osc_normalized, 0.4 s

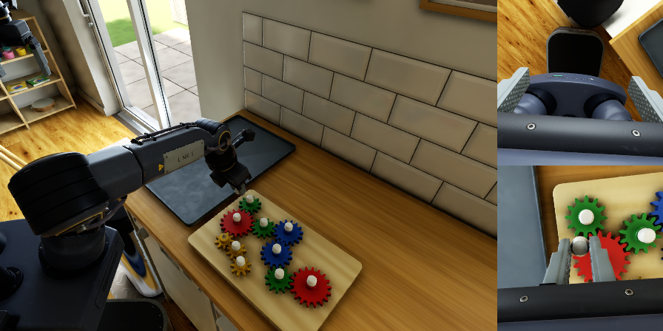R 186 -575 1029, 22 -22 -95, -71 -70 0, 20. L 377 -16 1287, 0 0 -100, 0 -100 0, 110. Base. Camera -381 -611 1627, 74 1 -67, -1 -100 -2

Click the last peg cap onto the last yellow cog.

[-0.523, 0.190, -0.023, 0.000, 0.000, 0.000, 1.00, -0.004, 0.001, 0.001, 0.000, 0.000, 0.000, -1.00, 0.000, 0.000, 0.000]
